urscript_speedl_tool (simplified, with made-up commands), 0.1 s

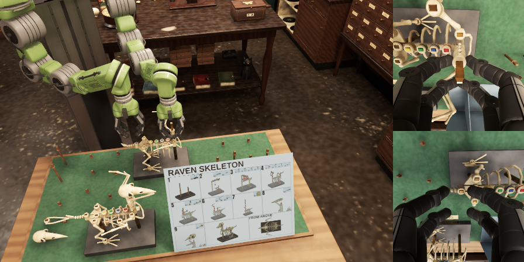R -281 757 814, 1 100 -5, 99 0 14, 24, tips 19 -20 147, 18 20 146, -18 20 146, -18 -20 146. L -124 769 809, 0 100 -5, 99 0 14, 13, tips 18 15 146, 18 -14 145, -18 -5 145, -18 5 145. Base. Camera 979, -3 69 73, 100 4 0

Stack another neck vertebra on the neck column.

right: speedl(in_tool([0.000, 0.000, 0.000, 0.00, 0.00, 0.00]), a=5)
right: rq_move(205)
right: set_thumb([0.000, 0.000, 0.000])
right: set_index([0.000, 0.000, 0.000])
right: set_middle([0.000, 0.000, 0.000])
right: set_ring([0.000, 0.000, 0.000])
left: speedl(in_tool([0.000, 0.000, 0.000, 0.00, 0.00, 0.00]), a=5)
left: rq_move(254)
left: set_thumb([0.000, 0.100, 0.040])
left: set_index([0.000, -0.130, 0.060])
left: set_middle([0.000, -0.120, 0.070])
left: set_ring([0.000, 0.120, 0.070])
set_base([0.000, 0.000, 0.00])
